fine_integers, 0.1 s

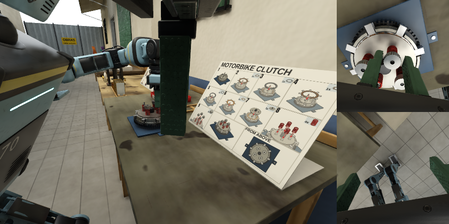R 398 -338 253, 0 0 -100, -35 -94 0, 110. L 487 225 100, -1 0 -100, -35 -94 0, 32. Base. Camera 389 -398 307, 21 91 -36, 98 -22 1
39821,-33832,25275,30901,-5644,11,11000,48744,22516,10028,-30893,5610,118,3176,0,0,0

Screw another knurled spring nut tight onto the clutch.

39811,-33805,25274,30901,-5644,8,11000,48764,22531,10016,-31344,-2124,110,3176,-1,2,0
